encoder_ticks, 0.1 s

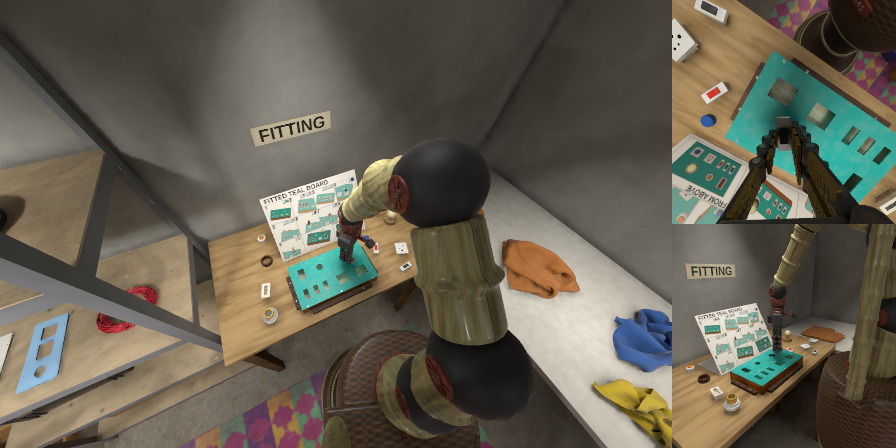R joints -13 8 33 108 -1 30 -41, 478 103 105, 1 0 -100, -82 57 -1, 21. Torso joints 262. Base. Camera 47 186 909, 59 -5 -80, -8 -100 0
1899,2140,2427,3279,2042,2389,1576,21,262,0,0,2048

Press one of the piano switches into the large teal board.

1837,2126,2432,3296,2044,2387,1739,10,262,0,0,2048
